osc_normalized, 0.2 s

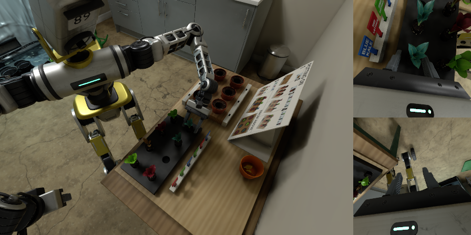R 403 -220 174, -34 2 -94, -6 -100 0, 54. L 304 317 59, 29 -58 -76, -90 -44 0, 54. Base. Camera 669 50 748, -52 28 -81, 48 88 0

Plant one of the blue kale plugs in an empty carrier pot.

[0.000, 0.000, 0.000, 0.000, 0.000, 0.000, 0.03, 0.000, -0.001, -0.002, 0.000, 0.001, -0.014, 0.42, 0.000, 0.000, 0.000]
